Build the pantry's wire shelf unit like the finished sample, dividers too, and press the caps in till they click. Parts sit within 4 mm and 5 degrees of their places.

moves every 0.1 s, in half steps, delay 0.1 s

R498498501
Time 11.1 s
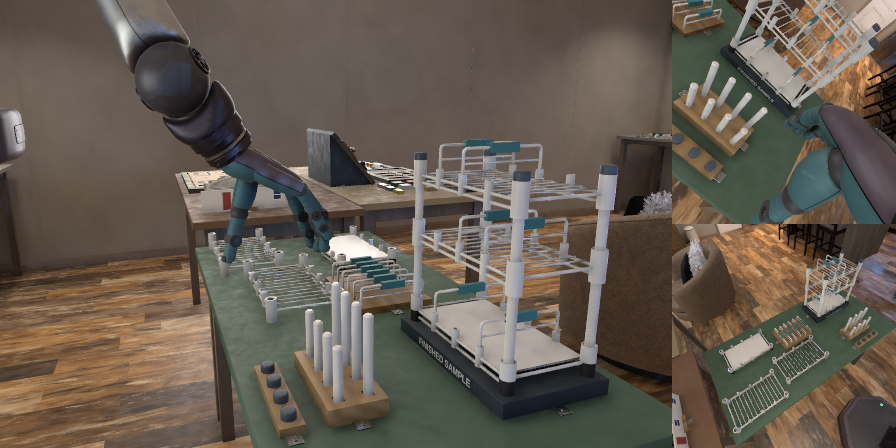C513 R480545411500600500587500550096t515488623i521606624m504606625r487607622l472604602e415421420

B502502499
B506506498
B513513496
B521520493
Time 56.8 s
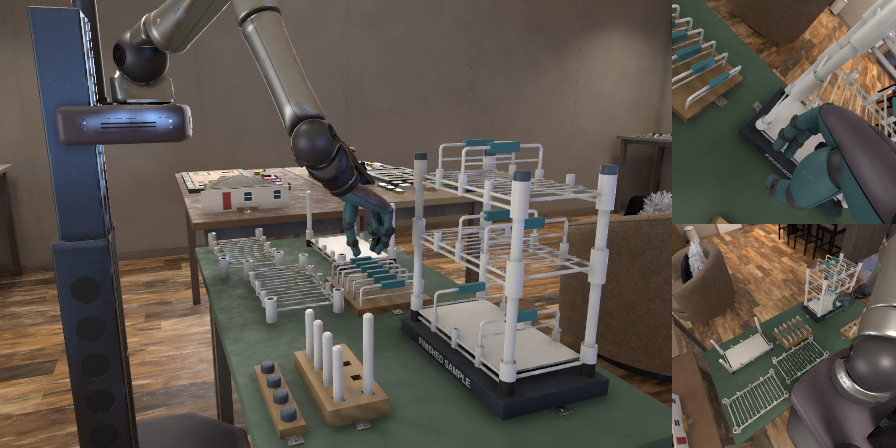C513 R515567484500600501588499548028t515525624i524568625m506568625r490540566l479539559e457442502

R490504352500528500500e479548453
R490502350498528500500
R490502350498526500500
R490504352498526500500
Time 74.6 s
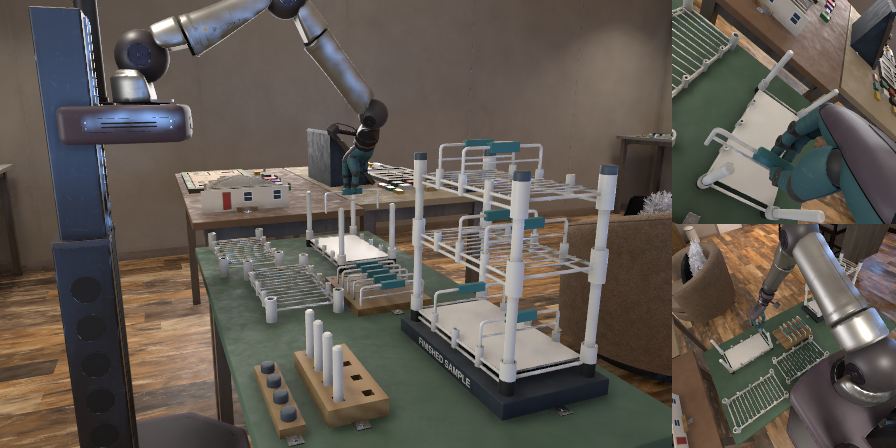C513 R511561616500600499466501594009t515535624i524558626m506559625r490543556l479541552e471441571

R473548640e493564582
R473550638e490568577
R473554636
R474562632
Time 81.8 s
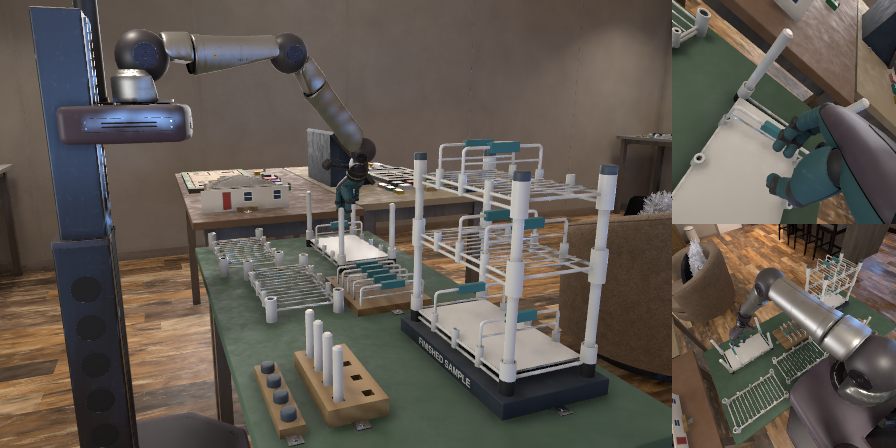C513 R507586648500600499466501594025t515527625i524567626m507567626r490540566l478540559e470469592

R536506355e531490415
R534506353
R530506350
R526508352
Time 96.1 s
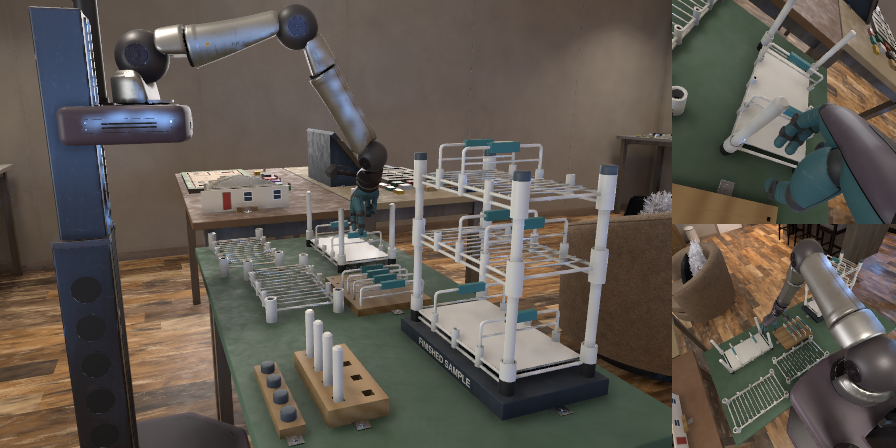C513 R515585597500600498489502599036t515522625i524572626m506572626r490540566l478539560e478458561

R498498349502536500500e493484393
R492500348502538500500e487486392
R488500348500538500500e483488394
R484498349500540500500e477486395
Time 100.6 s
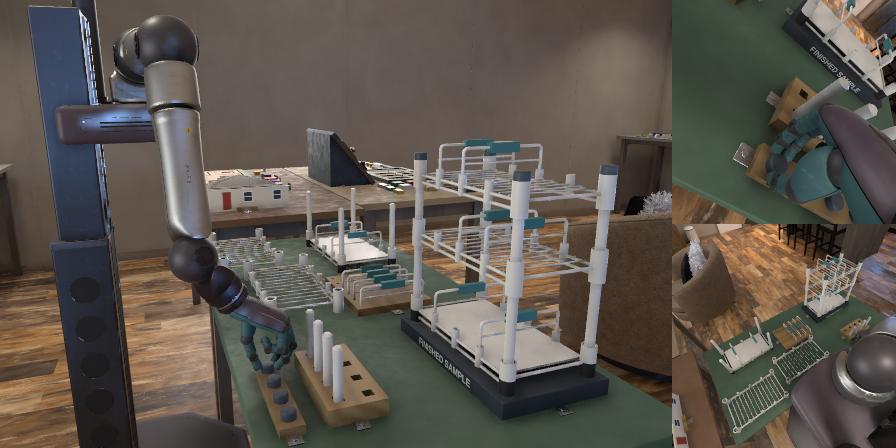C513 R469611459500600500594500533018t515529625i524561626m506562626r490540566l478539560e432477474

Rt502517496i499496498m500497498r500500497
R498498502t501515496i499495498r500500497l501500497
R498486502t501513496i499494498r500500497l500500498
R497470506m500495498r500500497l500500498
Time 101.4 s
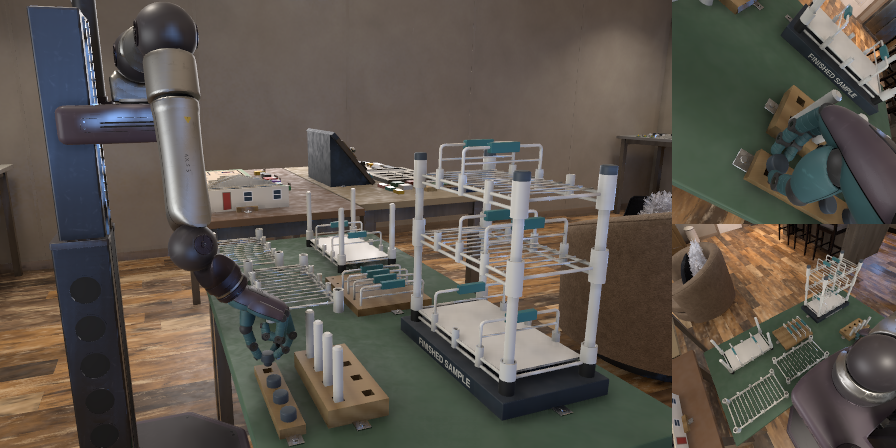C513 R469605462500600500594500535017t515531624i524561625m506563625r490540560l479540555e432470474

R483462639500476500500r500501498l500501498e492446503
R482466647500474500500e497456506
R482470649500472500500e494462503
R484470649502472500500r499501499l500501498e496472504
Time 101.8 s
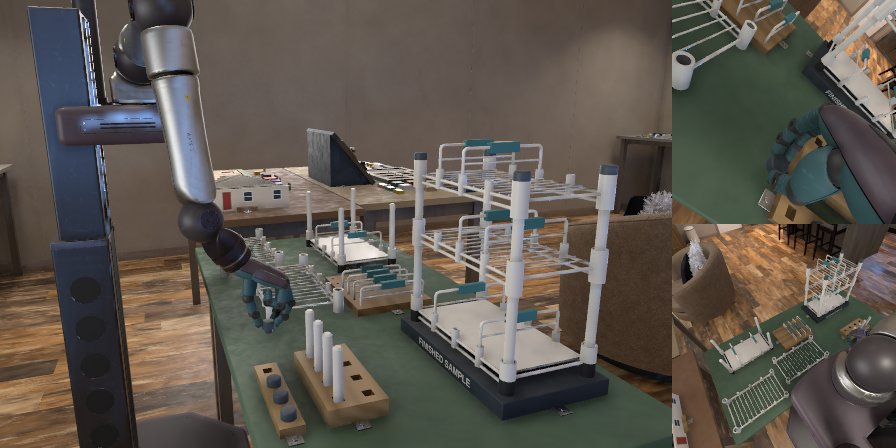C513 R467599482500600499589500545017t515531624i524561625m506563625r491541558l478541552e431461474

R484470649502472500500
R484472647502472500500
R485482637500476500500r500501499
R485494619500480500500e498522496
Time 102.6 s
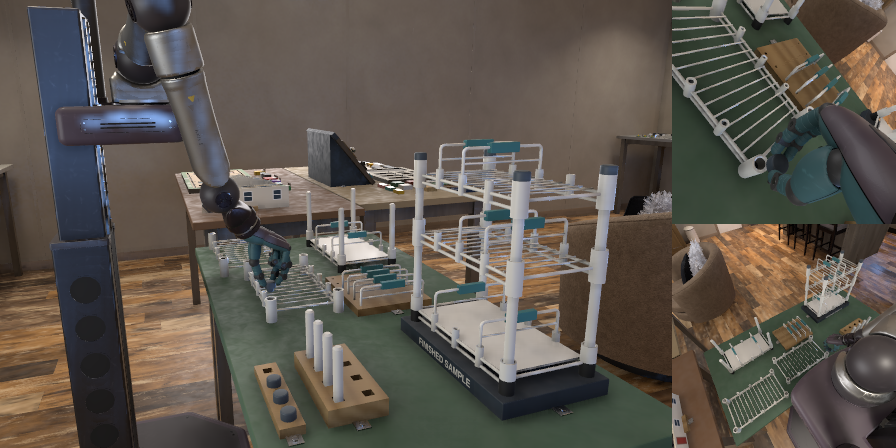C513 R463595520500600500576500565017t515531624i524561625m506563625r490542556l478542550e430460474

hold
hold
hold
R498504500
R498510500
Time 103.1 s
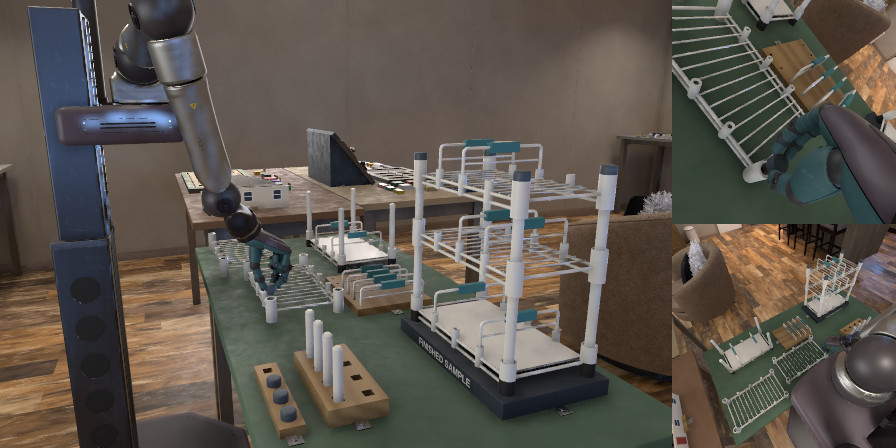C513 R463597522500600500575500566017t515531624i524561625m506563625r490542556l478542550e431462474

R498514500
R498516502
R498516502
R498514502
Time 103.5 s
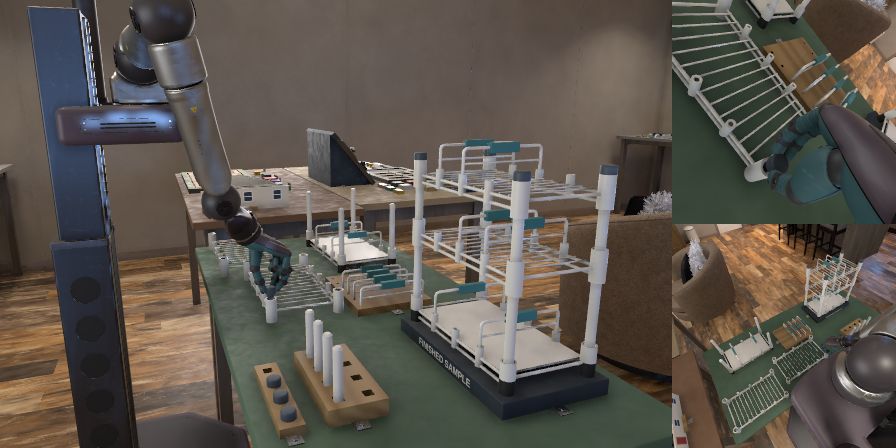C513 R463599522500600500575500566017t515531624i524561625m506563625r490542556l478542550e431464474

R498512502
R500510500
hold
hold
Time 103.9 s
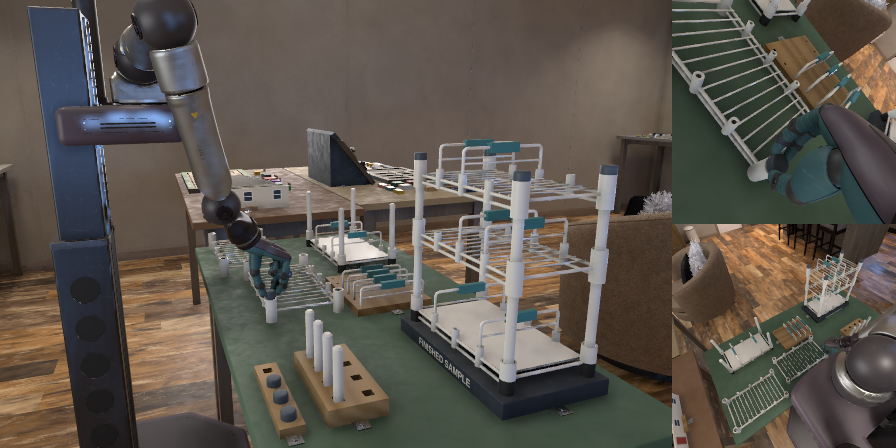C513 R463601522500600500575500566017t515531624i524561625m506563625r490542556l478542550e432466474

hold
R498500502
hold
hold
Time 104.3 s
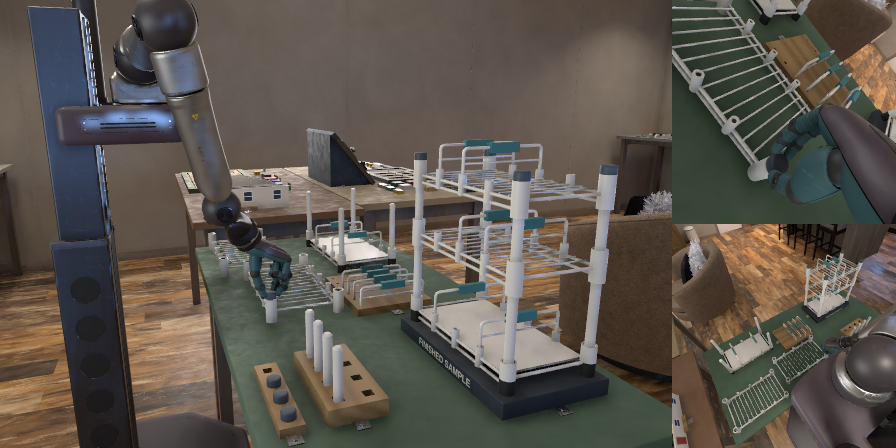C513 R463601522500600500575500566017t515531624i524561625m506563625r490542556l478542550e432467474

Rt501506499i499497499m500497499
R498498502t501500500i500499500m500499500
Rt500498500i500502500m500502500
Rt500496500i500504500m500505500
Rt500492500i500511500m500510500r500499502l500499501
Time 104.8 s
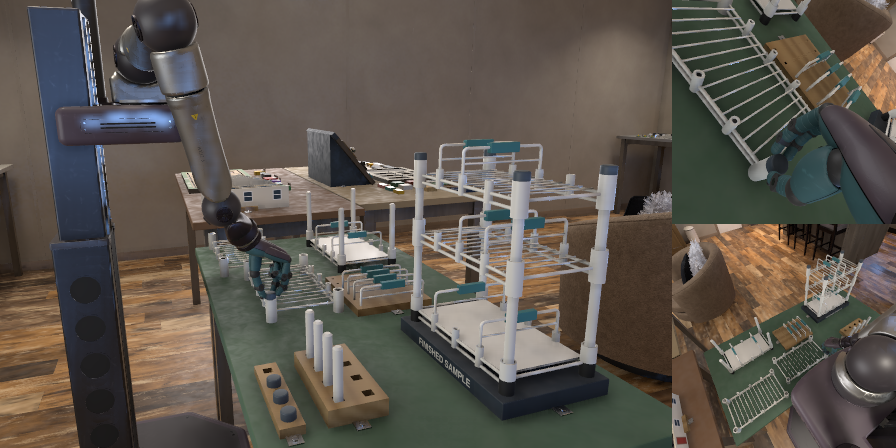C513 R463601522500600500575500566020t515529625i525562626m506564625r490542556l478542550e432467474

R500498500m500507500r500497503l501498505
Ri499506500r500499506l500499504
Ri499501500r500499504l501498504
Rr500500503l501499504
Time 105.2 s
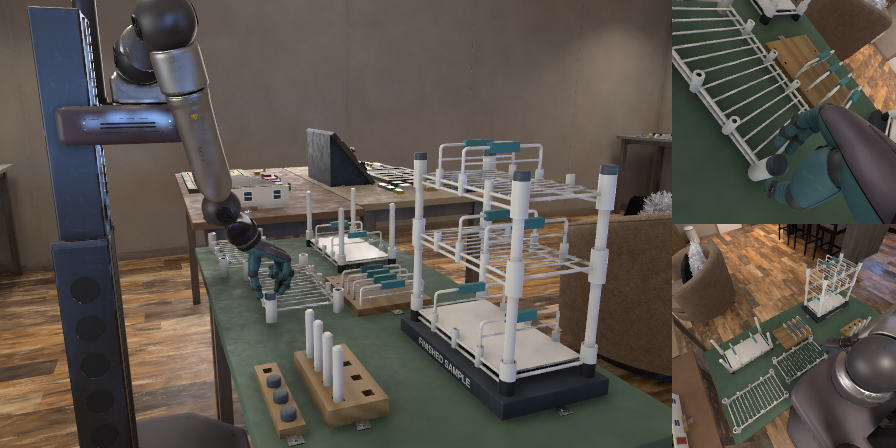C513 R463601522500600500575500566036t515522625i524573626m506573625r490540560l478540554e432467474

Rr500500502l501499504
R498498502r500500502
R498496502r500500502
R498488502r500500502l500500501
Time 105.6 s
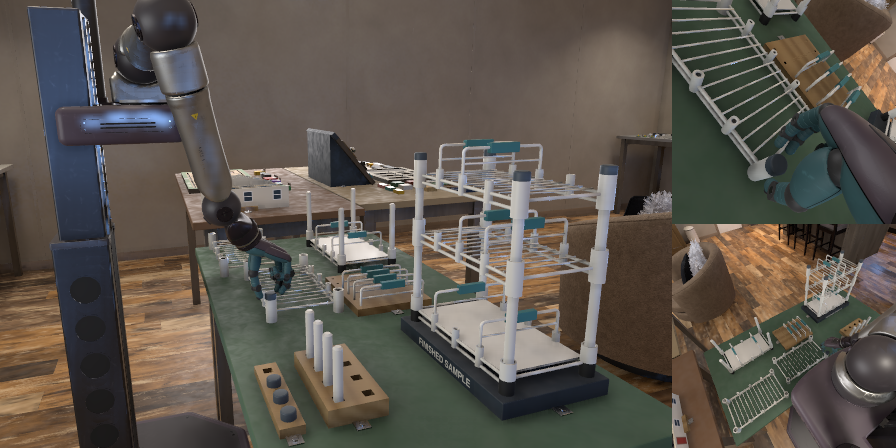C513 R463601522500600500575500566037t515521625i524572626m506573625r490540563l479539559e432467474

R498476502r500500502
R493462493
R478454478
R459460453
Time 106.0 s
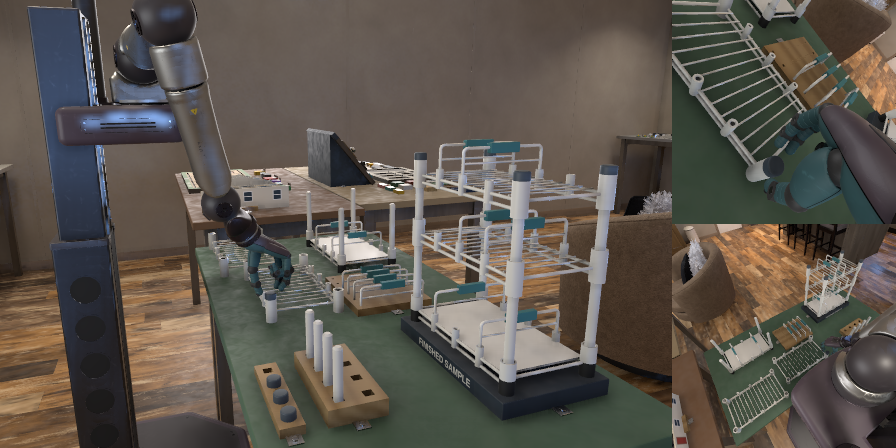C513 R463598522500600499575500566037t515521625i524572626m506573625r490540566l479539560e431464474

R435476429
R419494411e463476490
R408508400e465486488
R408516398e471500489
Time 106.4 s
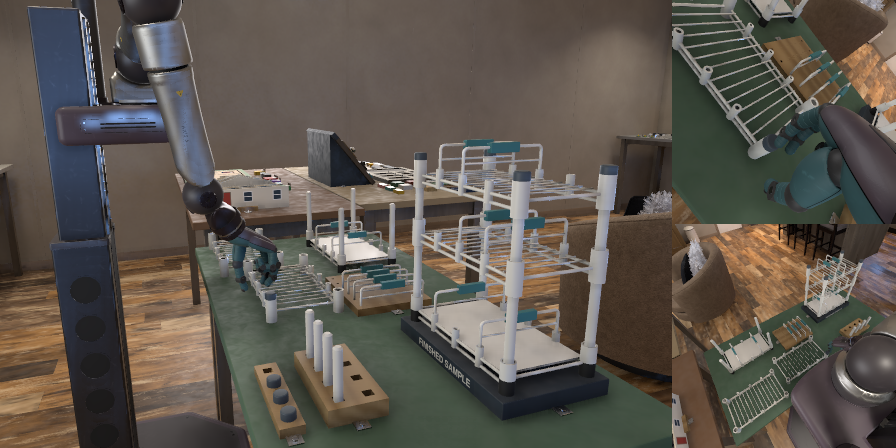C513 R455593512500600499575500566037t515521625i524572626m506573625r490540566l479539560e426457473

R412522402e471512487
R424530417
R442538439
R462538462
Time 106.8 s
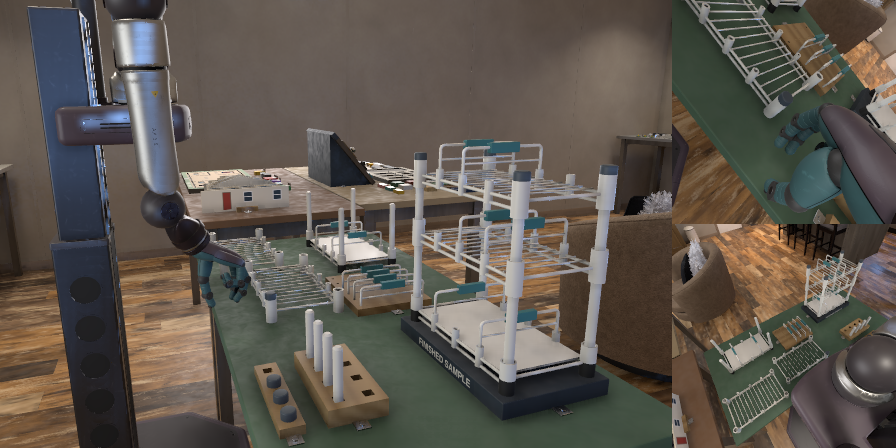C513 R441597497500600500575500566037t515521625i524572626m506573625r490540566l479539560e421457471

R480526482500498500500
R493512493
hold
hold
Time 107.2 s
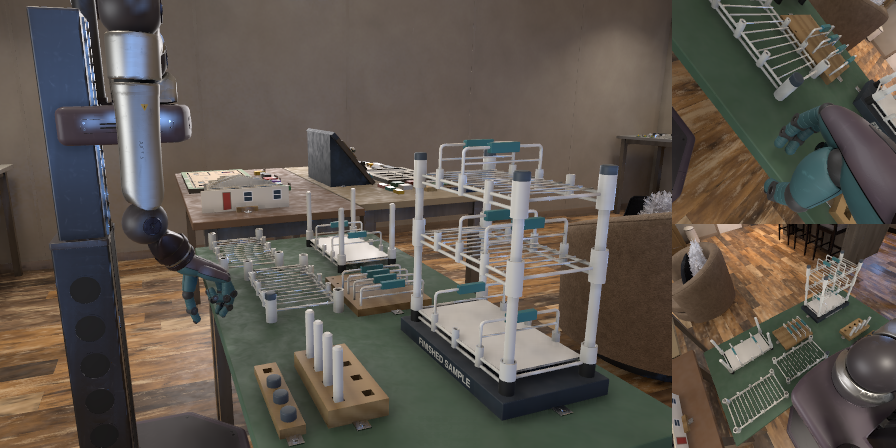C513 R436601492500600500575500566037t515521625i524572626m506573625r490540566l479539560e420462470

hold
R502488502
R505476507
R516464520
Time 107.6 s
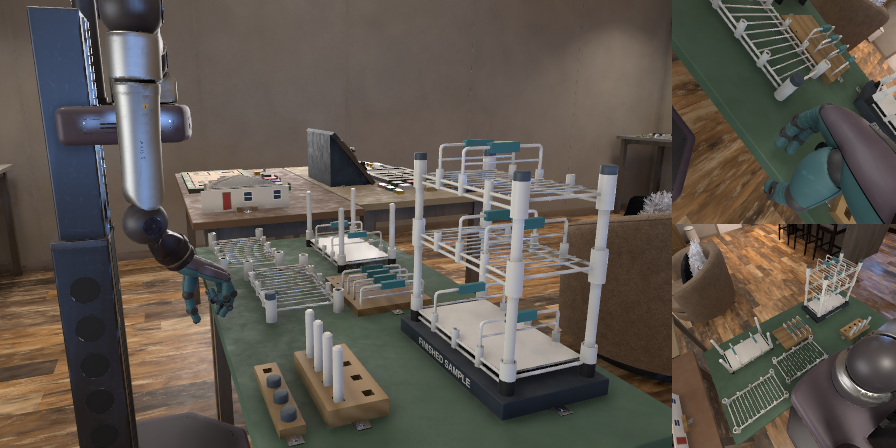C513 R436601491500600500575500566037t515521625i524572626m506573625r490540566l479539560e420462470

R532458538
R552462560e513464511
R568468580
R577476591
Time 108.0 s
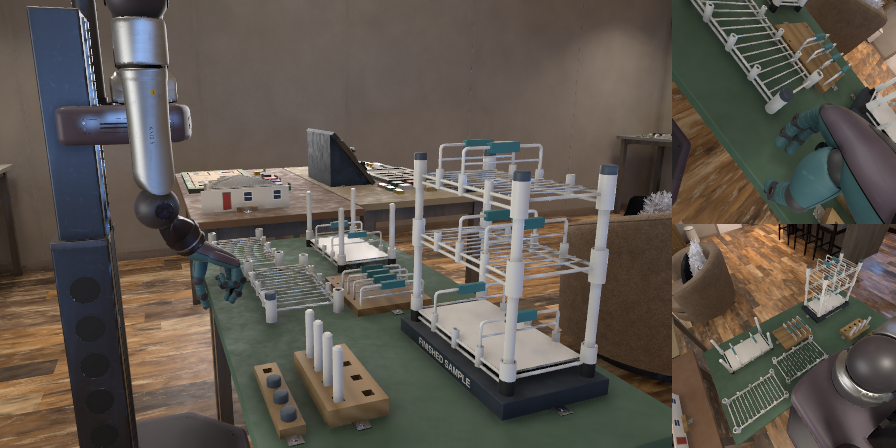C513 R442595497500600500575500566037t515521625i524572626m506573625r490540566l479539560e422456471

R582480597500498500500
R584486598e529506511
R582492595e523518507
R568510580
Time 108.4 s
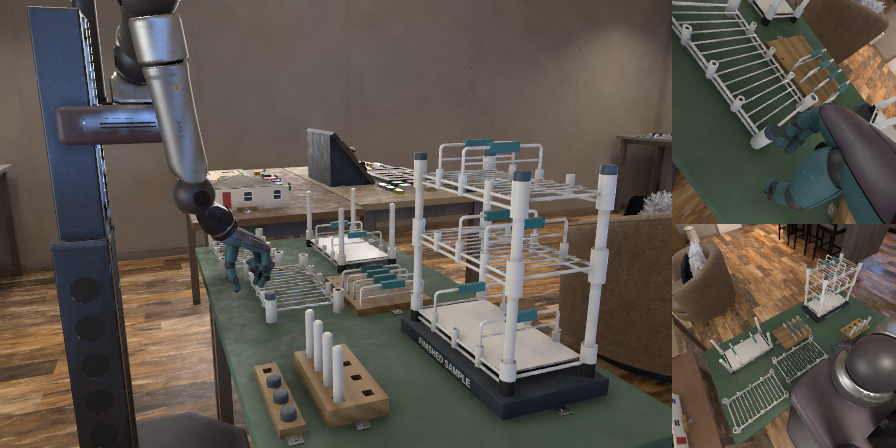C513 R455592512500600500574500567037t515521625i524572626m506573625r490540566l479539560e426455473

R550528562
R528540537
R512540517
R503528506
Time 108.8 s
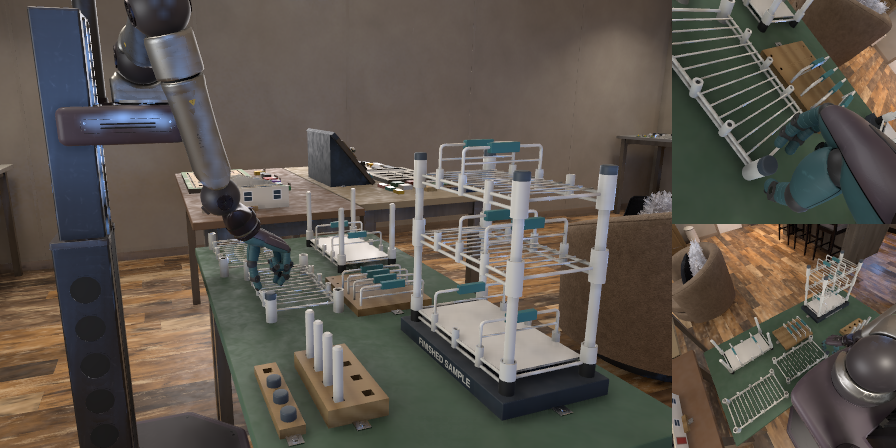C513 R463596521500600500574500567037t515521625i524572626m506573625r490540566l479539560e430461474

hold
hold
hold
hold
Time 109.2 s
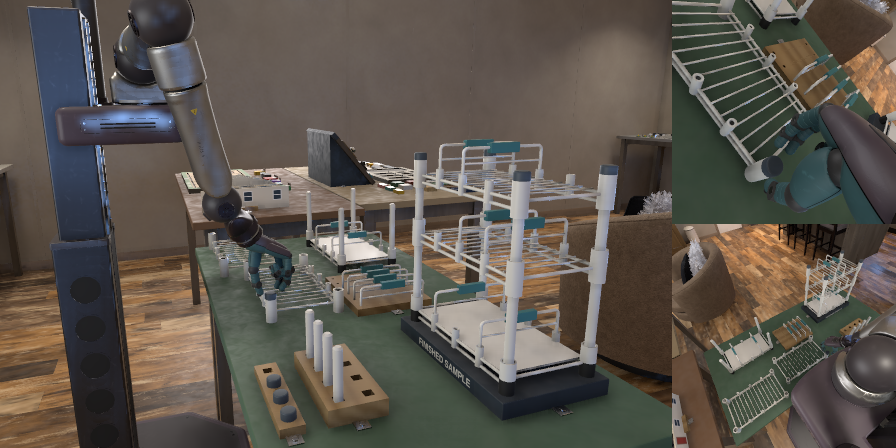C513 R463599522500600500574500567037t515521625i524572626m506573625r490540566l479539560e431465474

R500506500t500506500i500494500m500495500
R500512500
R500514500t500506500i500493500m500495500
R498514502t500505500i500494500m500495500
R498510502t500505500i500494500m500495500
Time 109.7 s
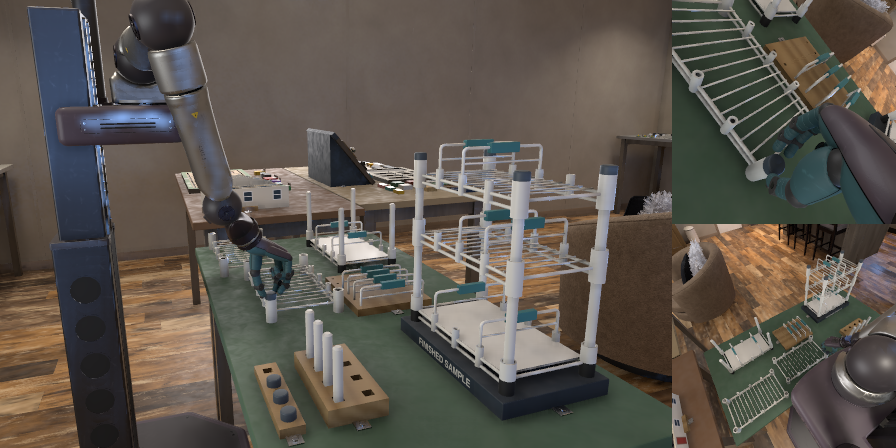C513 R463601521500600500574500567024t515527625i524565626m506567625r490540566l479539560e431466474

Rt500505500i500493500m500495500
Rt500500499i500498499m500495500
Rt500503499i499496499m500499500
R498502500t501509498i499495498m500498499r500500499l500500499
Rt501514497i499493498m500497498r500500497l501500497
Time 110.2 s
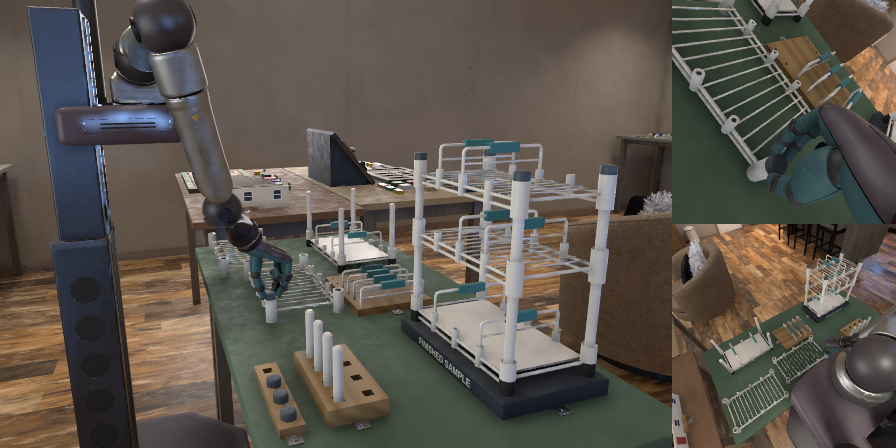C513 R463602522500600500574500567019t515528625i524562626m506562626r490540566l479539560e431468474

R498498500t501511497i499494498
R498496500t501511497i499493498r500500497l501501497
R498492500t501512497m500496498r500500497l501500497
R500490502m500495498r500500497l500500498
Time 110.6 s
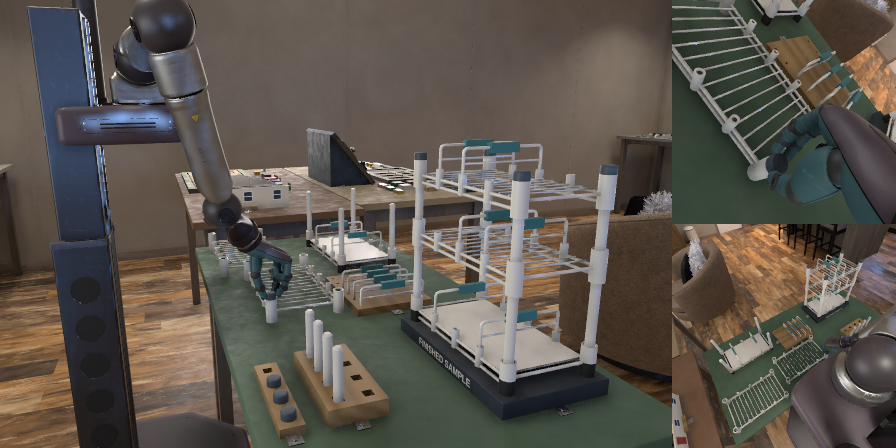C513 R463602521500600500574500567017t515530624i524562626m506563625r490540563l479539557e431467474

R500490502i498492498r500500497l500500498
Rt502512497r500501497l500500498
Rl500501498
Rr500501498
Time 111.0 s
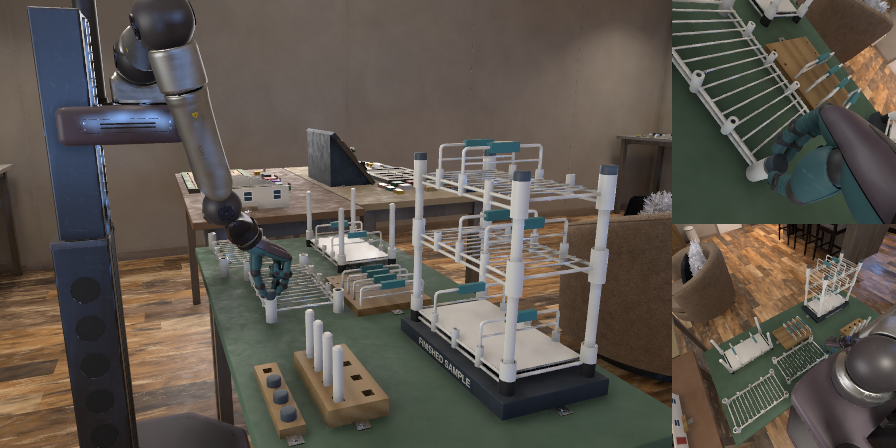C513 R463600521500600500574500567017t515530625i524562626m506563625r490540559l479539554e431466474

Rl500501499
Rr499501499l500501499
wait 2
R498490500r500501499l500501499
R498476502e494476499
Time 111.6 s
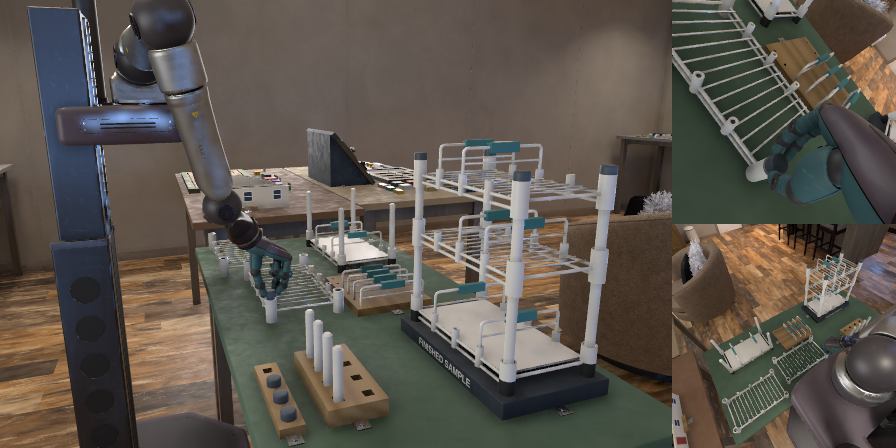C513 R463600522500600500574500567017t515530625i524562626m506563625r490541557l478541552e431466474

R501454506500496500500e496454504
R506430515500490500500e501432512
R516416538500482500500e516418524
R531414570500476500500e536422538
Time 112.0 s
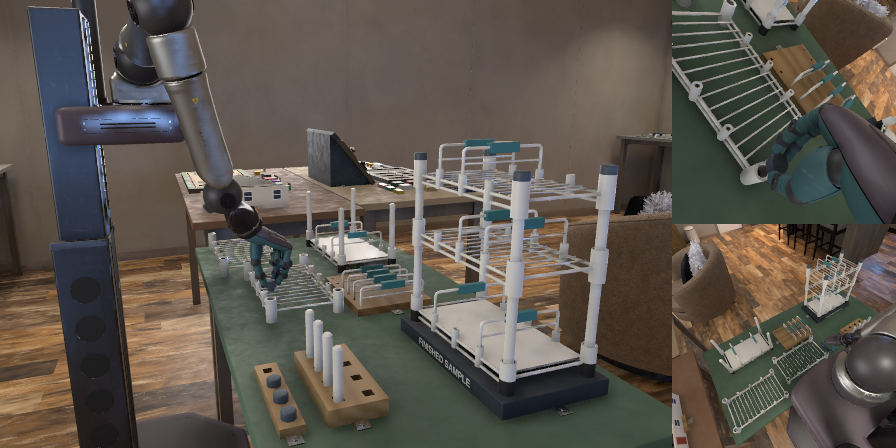C513 R464593522500600500572500569017t515530625i524562626m506563625r490542556l478542551e431461474

R544428599500470500500e557442548
R553448622500466500500e574468556
R556468633500464500500e584492561
R555484641500462500500
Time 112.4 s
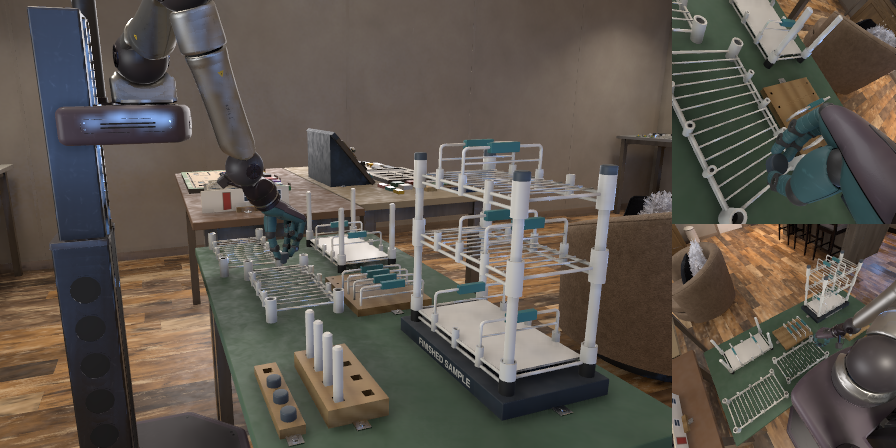C513 R471582537500600500560500580017t515530625i524562626m506563625r490542556l478542551e438450481

R547494644500460500500
R535498647502458500500
R516498649502458500500
R498498651500456500500e578522583
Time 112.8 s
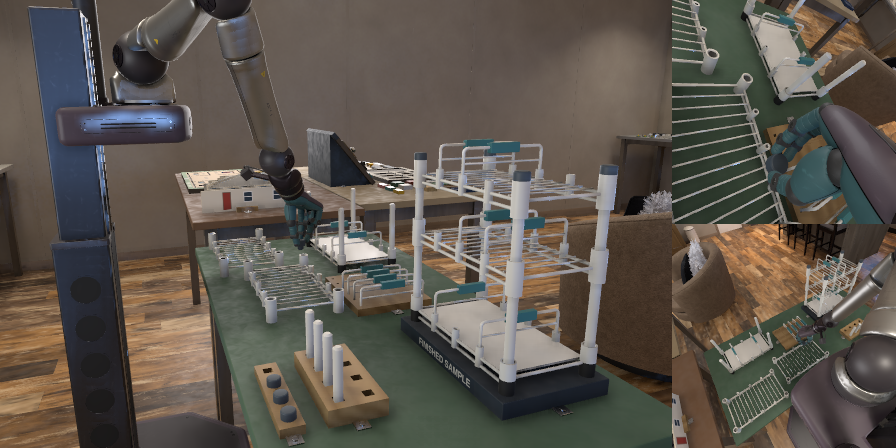C513 R478581560500600500541500591017t515530625i524562626m506563625r490542556l478542551e453452492

R478498648500456500500e573520590
R458498644500458500500e573508610
R441500638500458500500e575492645
R429504635500460500500e569486662
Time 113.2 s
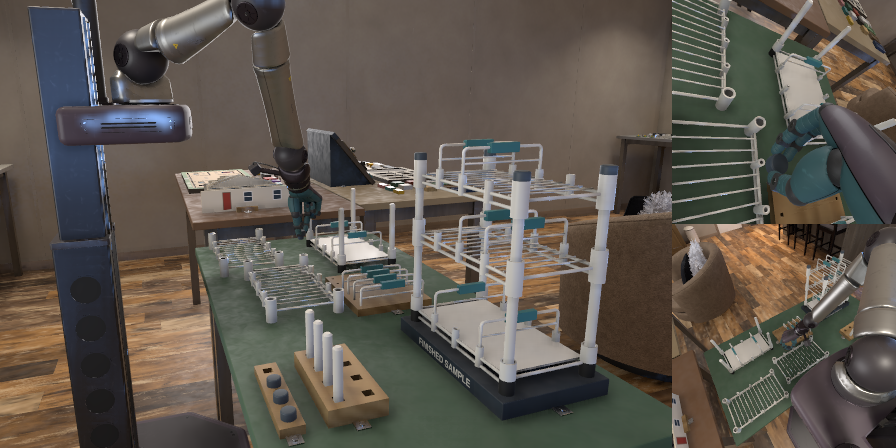C513 R475581583500600500519500598017t515530625i524562626m506563625r490542556l478542551e465454507

R424514631500462498500e560494673
R420528624500464498500e548514672
R430546607502468498500e538534655
R443564584500472500500e527560620
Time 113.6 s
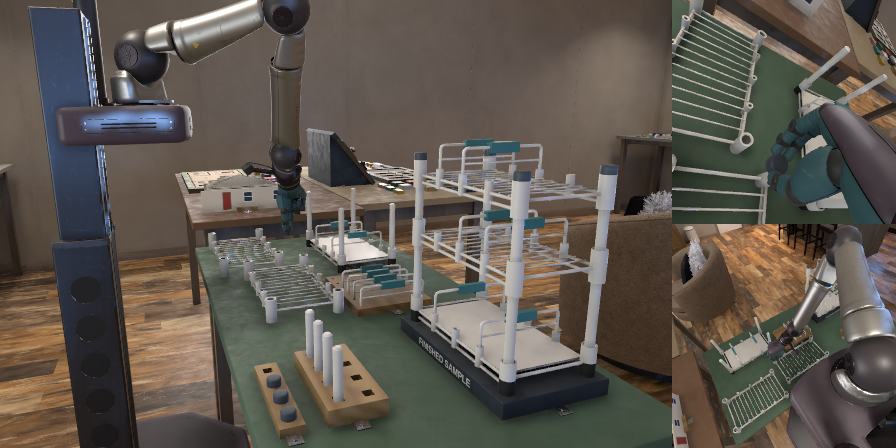C513 R464584604500600500498500600017t515530625i524562626m506563625r490542556l478542551e475453534

R460572556500480500500
R477566530500486500500
R489548513
hold
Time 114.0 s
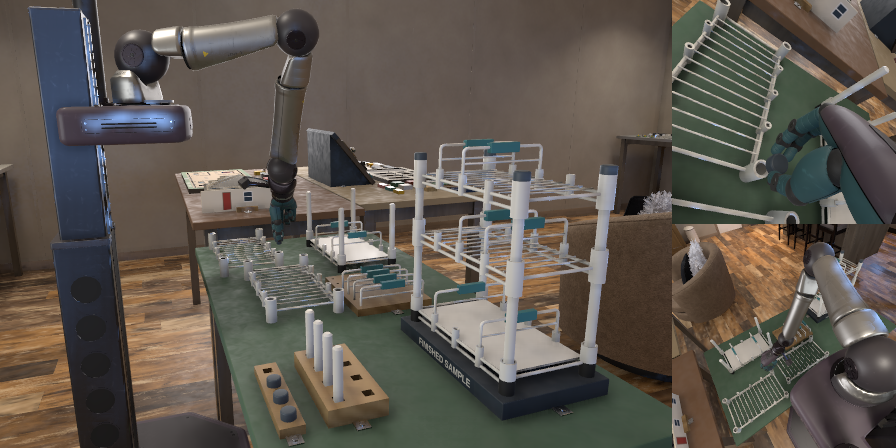C513 R458594613500600500486500599017t515530625i524562626m506563625r490542556l478542551e479462550

R498510500500498500500
hold
hold
hold
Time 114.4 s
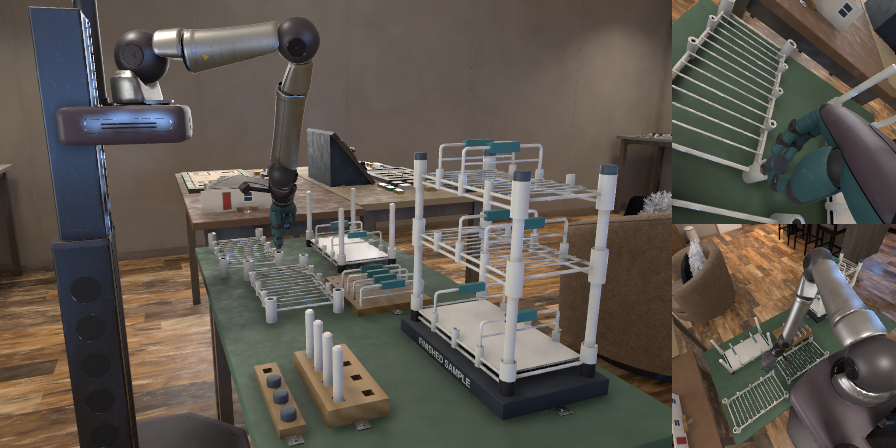C513 R457597613500600500485500599017t515530625i524562626m506563625r490542556l478542551e480466550

R498504498
R496510498
R496514498
R496514498
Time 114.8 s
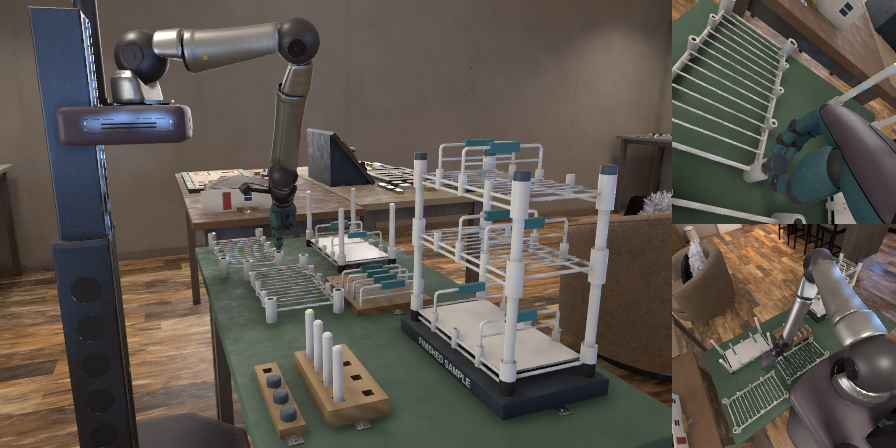C513 R457598613500600500485500599017t515530625i524562626m506563625r490542556l478542551e480467550

R498514498
R500514500
R500512500t503513497i499492497r500501500
R498510500
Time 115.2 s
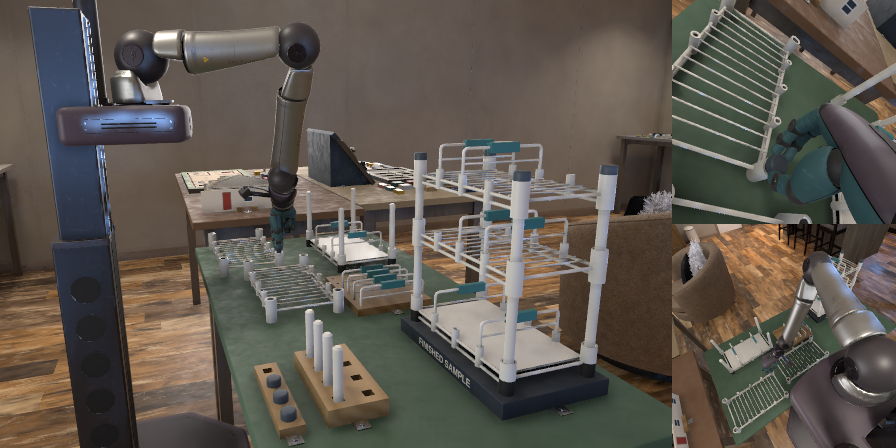C513 R457600613500600499485500599017t515530625i524562626m506563625r490542556l478542551e480469550

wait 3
R498500498
hold
hold
R498498500t501506498i499496499m500498499
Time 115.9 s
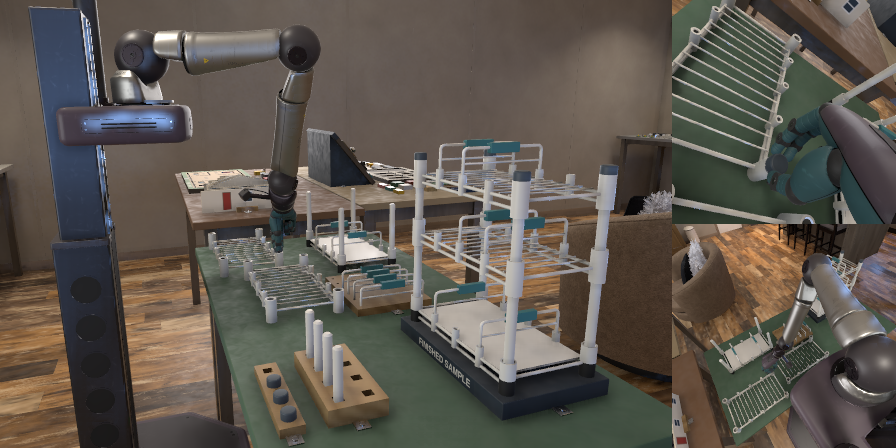C513 R457601613500600500485500599017t515530625i524561626m506562625r490543556l478542551e480471550

R498496500t500499500i500499500m500499500
R498494500t500498500i500502500m500502500
R498492500t500496500i500504500m500504500
R498482498t500491500i500512500m500511500r500499502l500499501
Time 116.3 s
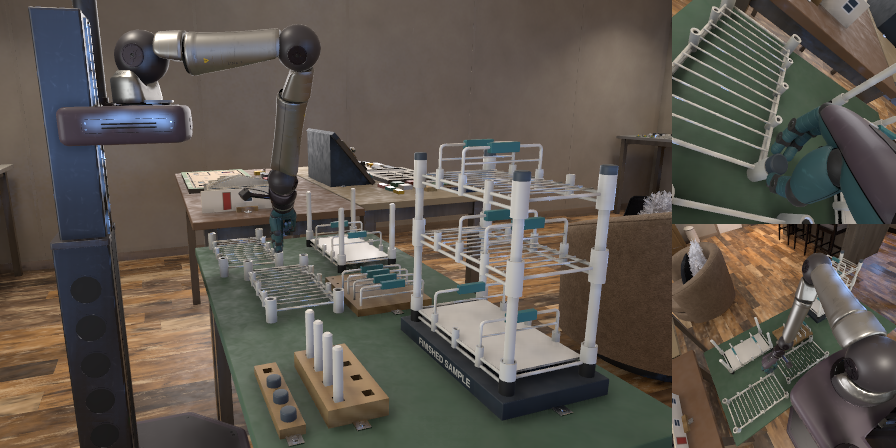C513 R457601613500600499485500599021t515528625i525563626m506564625r490543556l478542551e480470551

R498470496t500493499i500510499m500508500r500500504l501497503
R500458480i499505499r500499503l500499504
R504452460t500499500r500498506l500499503
R506464426t500501500r500498505l500501504
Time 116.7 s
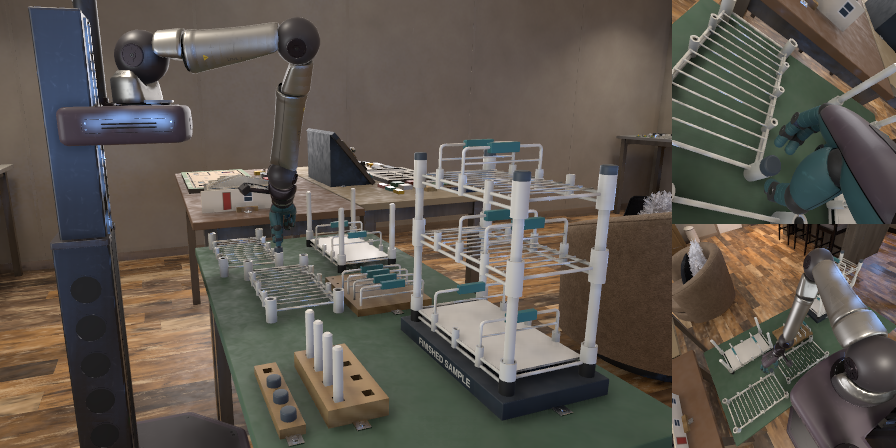C513 R457596612500600500485500599037t515521624i524573625m506572625r490542560l478540554e480467550

R513480397t500501500r500499505l501499504e482484385
R517498377r500500502l501499504e483480414
R524508370r500500502
R534512369
